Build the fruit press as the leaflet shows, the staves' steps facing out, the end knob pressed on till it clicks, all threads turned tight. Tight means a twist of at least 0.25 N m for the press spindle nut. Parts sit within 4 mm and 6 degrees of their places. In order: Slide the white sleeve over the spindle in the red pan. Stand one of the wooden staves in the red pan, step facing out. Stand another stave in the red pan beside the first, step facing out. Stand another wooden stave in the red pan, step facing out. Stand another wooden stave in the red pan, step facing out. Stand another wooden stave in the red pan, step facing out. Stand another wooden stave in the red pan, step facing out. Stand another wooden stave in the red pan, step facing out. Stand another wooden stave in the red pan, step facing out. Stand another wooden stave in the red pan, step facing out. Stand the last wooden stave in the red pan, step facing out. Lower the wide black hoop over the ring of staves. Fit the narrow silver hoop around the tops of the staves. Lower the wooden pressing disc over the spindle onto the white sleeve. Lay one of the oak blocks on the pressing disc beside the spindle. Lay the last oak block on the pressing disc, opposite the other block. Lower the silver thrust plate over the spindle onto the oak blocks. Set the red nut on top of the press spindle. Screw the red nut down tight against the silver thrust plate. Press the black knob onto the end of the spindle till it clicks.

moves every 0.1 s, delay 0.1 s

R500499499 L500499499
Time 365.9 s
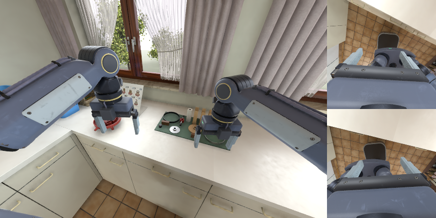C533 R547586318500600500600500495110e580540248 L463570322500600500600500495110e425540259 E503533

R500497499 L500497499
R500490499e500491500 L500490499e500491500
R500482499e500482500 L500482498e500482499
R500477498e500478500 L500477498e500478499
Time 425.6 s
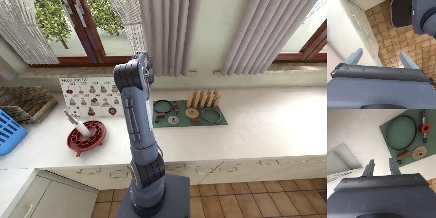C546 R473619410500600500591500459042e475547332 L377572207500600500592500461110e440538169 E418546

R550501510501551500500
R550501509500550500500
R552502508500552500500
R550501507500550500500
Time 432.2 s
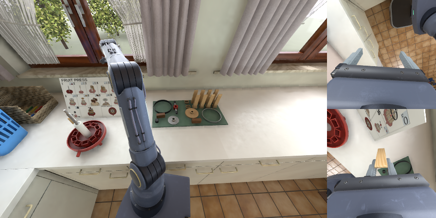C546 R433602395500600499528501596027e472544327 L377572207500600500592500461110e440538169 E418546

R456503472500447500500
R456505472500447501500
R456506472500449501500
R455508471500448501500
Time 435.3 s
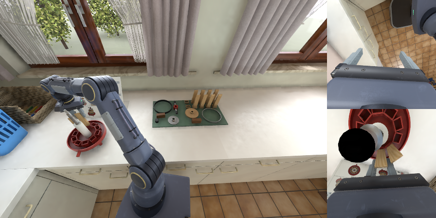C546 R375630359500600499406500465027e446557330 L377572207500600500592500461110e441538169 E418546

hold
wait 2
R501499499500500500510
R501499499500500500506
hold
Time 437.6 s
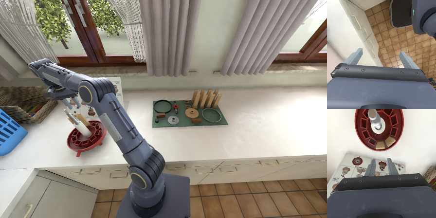C546 R373612364500600499406500465033e443559329 L377572207500600500592500461110e441538169 E418546

hold
R501499499
hold
B497500500
B489498500
B477496500
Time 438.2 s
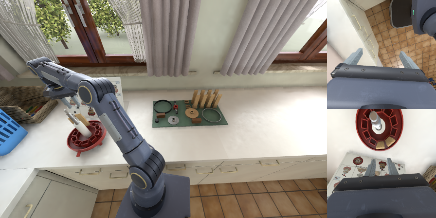C546 R373611363500600499406500465033e443559329 L377572207501600500592500461110e441538169 E418546

B466494500
B456492500
B446490500
B440490499
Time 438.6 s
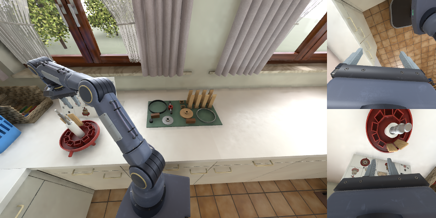C546 R374611363500600499406500465033e445558329 L378572207501600500592500461110e442538169 E418546

B436489499
B435489500
B436489500
B440490499
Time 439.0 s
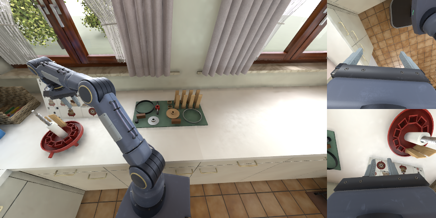C546 R373611363500600499406500465033e447558329 L377571207500600500592500461110e444538169 E418546

B446490499
B454492500
B465494500
B475496500
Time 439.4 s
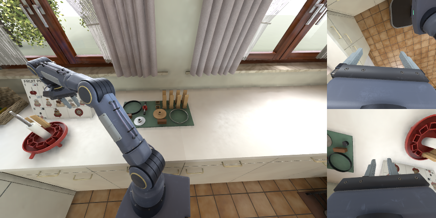C546 R372611363500600499406500465033e441559329 L376571207500600500592500461110e439538169 E418546

B488498500
hold
hold
hold
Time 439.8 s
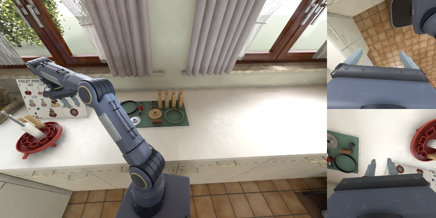C546 R372611363500600499406500465033e442559329 L376571207500600500592500461110e440538169 E418546

hold
R503498499 L503499499
E512500
E536500
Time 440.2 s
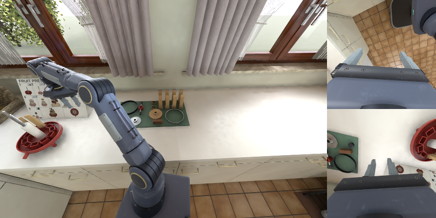C546 R373611363500600499406500465033e443559329 L377571207500600500592500461110e441538169 E418546

E560500
E570500
E557500
hold
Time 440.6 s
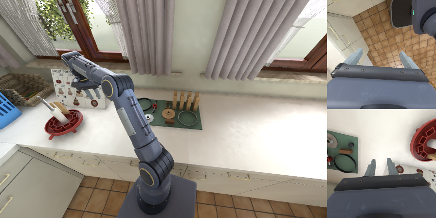C546 R401611386500600499401500484033e463559338 L375572232501600500583500444110e430538182 E429546

hold
hold
hold
hold
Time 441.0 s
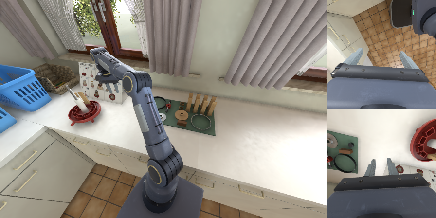C546 R420611397500600499400500496033e476559342 L376572247501600500575500434110e424538191 E436546

hold
R502499499500500500509
R509500500500501500500
R519501502500505500500
R535502505500517500500
R546504507500531500500
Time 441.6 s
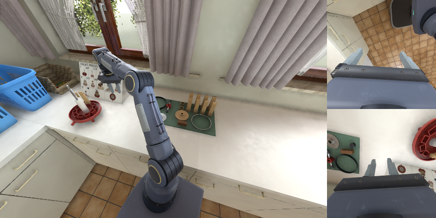C546 R423611397500600499400500497033e479557342 L376572247501600500575500434110e425538191 E436546

R552505509500543500500
R551505508500550500500
R549505508500553500500
R548504507500553500500
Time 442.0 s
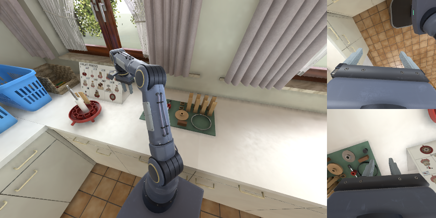C546 R444614401500600499416500554042e491550338 L376572247501600500575500434110e424538191 E436546

R548503506500553500500
R548503505500553500500
R549503505500554500500
R549502505500555499500
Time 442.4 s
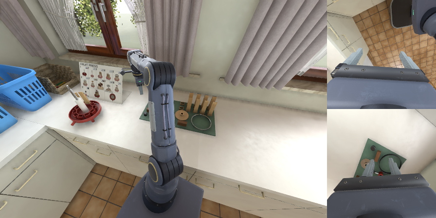C546 R465616404499600500479500598042e499546334 L376572247501600500575500434110e424538191 E436546

R548501504500553499500
R549502504500554500500
R548502504500554500500
R549502503500555500500
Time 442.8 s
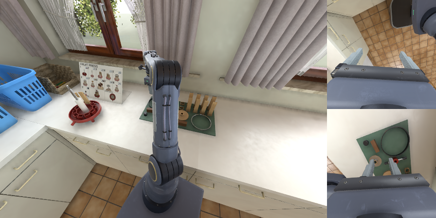C546 R485617407499600501556500583042e503544331 L375572247501600500575500434110e424538191 E436546

R549501503500555500500
R549500503500555500500
R548501503500555500500
R546501502500553500500
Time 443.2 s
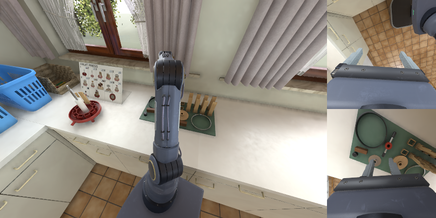C546 R506618409499600501599501515042e505544331 L375572247501600500575500434110e424538191 E436546

R547500502500555500500
R546501502500554500500
R546501502500555500500
R546501502500556500500
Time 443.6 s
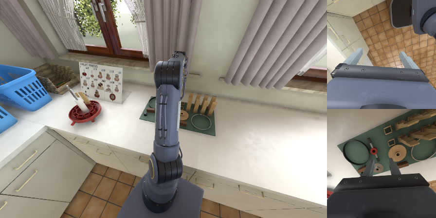C546 R526619410500600501580501440042e506547335 L375572247501600500575500434110e424538191 E436546

R544500501500554500500
R543500501500555500500
R542500501500555500500
R543500501500556500500
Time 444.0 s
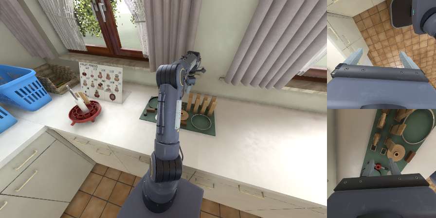C546 R545620411500600500509500400042e509553342 L375572247501600500575500434110e424538191 E436546

R541501501500555500500
R541501501500557500500
R540501501500557500500
R539501500500557500500
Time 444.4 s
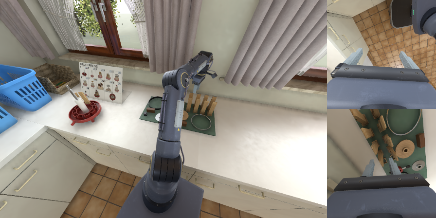C546 R562620412500600500433499426042e515562350 L375572247501600500575500434110e424538191 E436546

R537501500501556500500
R534501500501553499500
R526502500500541500500
R518504499500529500500
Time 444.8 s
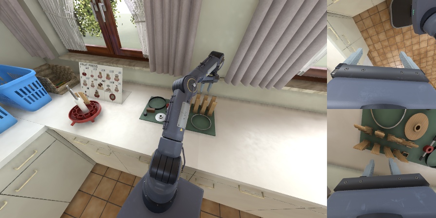C546 R578621413500600500400500498042e527573354 L375572247501600500575500434110e424538191 E436546

R509508499500516500500
R502509499
R500506498
hold
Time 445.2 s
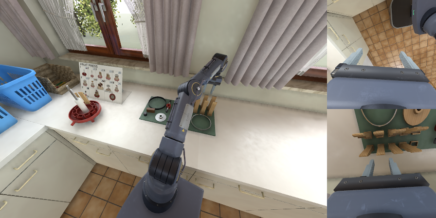C546 R582624413499600500404499527042e532577355 L375572247501600500575500434110e424538191 E436546

hold
hold
R500508499
R500517498
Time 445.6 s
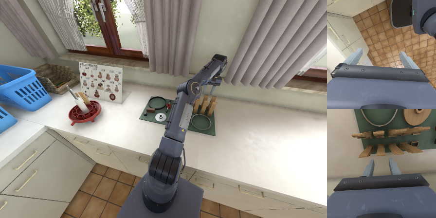C546 R582625413499600500404500526042e531577355 L375572247501600500575500434110e424538191 E436546

R501526497501500499500
R501530497
R500526498
R500517499
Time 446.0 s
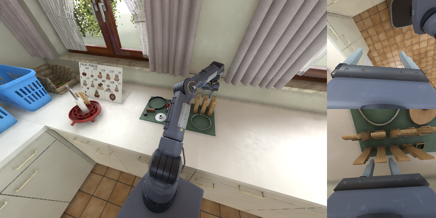C546 R582637413500600500403500526042e527577357 L375572247500600500575500434110e424538191 E436546

R501507499
R500502498
hold
R500499499500500500460
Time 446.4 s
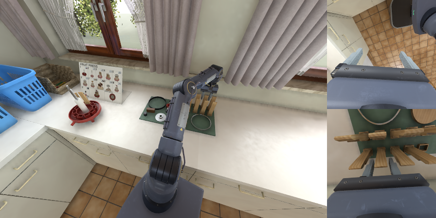C546 R582640412500600500403500526042e527578357 L375572247501600500575500434110e424538191 E436546

R501499499500500500460
R501499499500500500460
hold
hold
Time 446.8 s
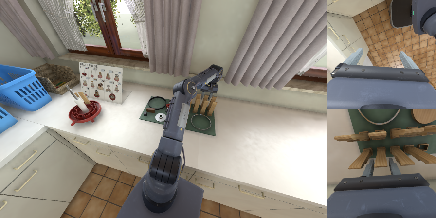C546 R583640413500600500403500526038e527578357 L375572247501600500575500434110e424538191 E436546

R500499498500500500469
hold
hold
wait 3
R500490499
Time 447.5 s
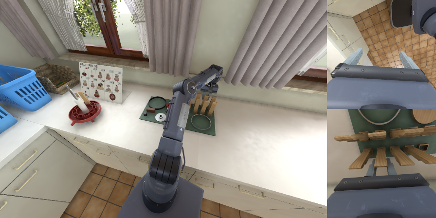C546 R582640413500600500403500526027e527578357 L375572247501600500575500434110e424538191 E436546

R500479498
R500464496
R499450492
R496440485
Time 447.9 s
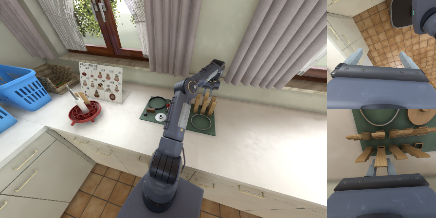C546 R582629412501600500403500526027e527576356 L375572247501600500575500434110e424538191 E436546

R492438479
R487440476
R484448477e489477486
R487462482e490484490
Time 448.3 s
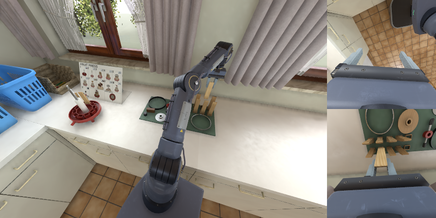C546 R578604404501600501403500526027e526565349 L375572247500600500575500434110e424538191 E436546

R491477488
R496489493
hold
hold
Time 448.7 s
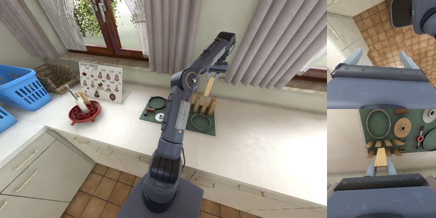C546 R575595400501600500403500526027e523559346 L375572247500600500575500434110e424538191 E436546

hold
B503501500
B514502500
B529505501
B543507501
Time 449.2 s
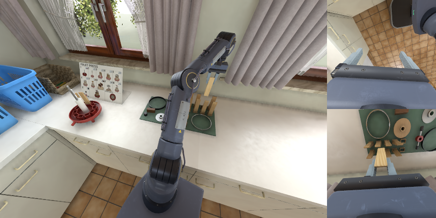C546 R574595400500600500403500526027e521559346 L375571247500600500575500434110e422538192 E436546

B553509502
B558510502
B558510502
B553509501
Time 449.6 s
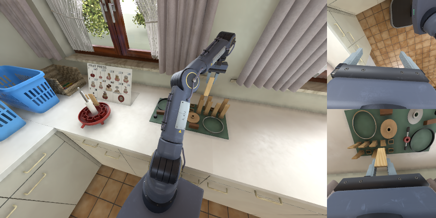C546 R574595400500600500403500526027e522559346 L375572247500600500575500434110e424538191 E436546

B547508501
R501499498 B535506501
B520503501
hold
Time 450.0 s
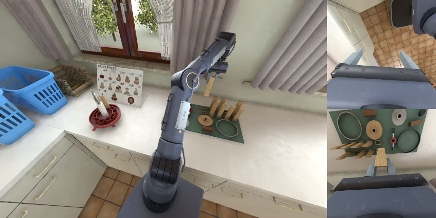C546 R575595400501600500403501526027e524559345 L376572247501600500575499434110e425538190 E436546

hold
hold
hold
hold
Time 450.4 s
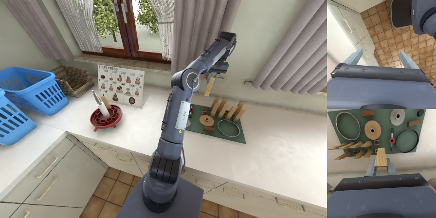C546 R575595400500600500403500526027e522559346 L376571247500600500575500434110e423538191 E436546

hold
hold
E498500
E487500
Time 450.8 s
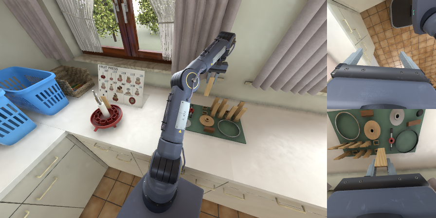C546 R575595400500600500403500526027e523559346 L375572247501600500575500434110e424538191 E436546

E469500
E458500
E463500
hold
